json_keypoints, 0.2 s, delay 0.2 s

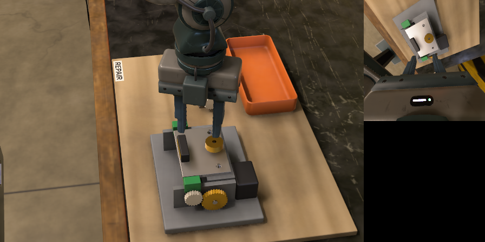R 498 2 168, 0 0 -100, 91 -42 0, 42. Base. Camera 326 -644 784, 16 72 -67, 97 -22 0
{"arm": {"points": [497.7, 1.9, 287.6, 469.8, 14.8, 167.5, 526.2, -11.6, 167.7]}, "base": [0.0, 0.0, 0.000]}

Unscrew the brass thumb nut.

{"arm": {"points": [521.3, 22.8, 281.1, 509.2, 50.6, 160.9, 534.7, -6.2, 161.3]}}
